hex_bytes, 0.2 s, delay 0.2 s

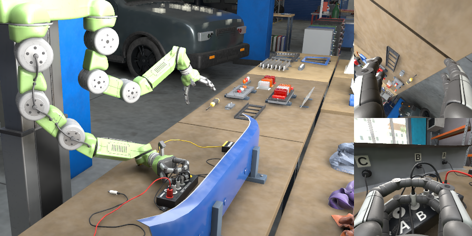R 40 635 1317, 62 -3 -78, -78 3 -62, 0, tips 19 -6 130, 18 4 130, -18 11 129, -18 -10 129. L 129 527 2031, 46 82 34, -87 49 0, 126, tips 18 74 147, 18 -74 147, -18 -74 147, -18 74 147. Base. Camera 705, 1 31 95, 100 -2 0

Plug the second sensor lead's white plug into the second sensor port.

7C580A7FC800800800FFF8008008008008008008008008008008008007FC8047FC800800800000800800800800800800800800800800800800800800800
